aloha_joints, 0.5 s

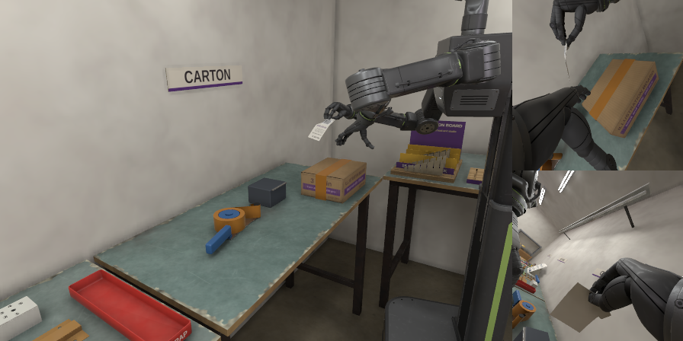R joints 3 36 -10 112 -64 30 108, 503 -134 313, 53 69 -50, 33 38 87, 0, tips 13 33 104, 17 42 105, 3 43 103, -11 41 101, -23 41 92. L joints 80 34 -104 131 38 -68 72, 378 12 223, -5 4 -100, -81 59 7, 81, tips 13 31 88, 18 -110 89, 4 -111 91, -10 -111 88, -25 -104 72. Torso joints 857. Base. Camera 294 1262 531, 35 -89 -30, -93 -35 -4
[1.396, 0.599, -1.823, 2.288, 0.666, -1.184, 1.265, 1.00, 0.013, 0.031, 0.088, 0.018, -0.110, 0.089, 0.004, -0.111, 0.091, -0.010, -0.111, 0.088, -0.025, -0.104, 0.072, 0.049, 0.625, -0.179, 1.955, -1.117, 0.528, 1.888, 0.00, 0.013, 0.033, 0.104, 0.017, 0.042, 0.105, 0.003, 0.043, 0.103, -0.011, 0.041, 0.101, -0.023, 0.041, 0.092, 0.857, 0.000, 0.000, 0.000]

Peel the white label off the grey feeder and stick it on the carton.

[1.396, 0.599, -1.824, 2.288, 0.665, -1.183, 1.265, 1.00, 0.013, 0.032, 0.088, 0.018, -0.111, 0.089, 0.004, -0.111, 0.090, -0.010, -0.111, 0.088, -0.026, -0.105, 0.069, 0.068, 0.544, -0.143, 1.610, -0.841, 1.137, 1.511, 0.00, 0.015, 0.043, 0.100, 0.016, 0.034, 0.101, 0.003, 0.040, 0.102, -0.011, 0.041, 0.101, -0.023, 0.041, 0.092, 0.858, 0.000, 0.000, 0.000]
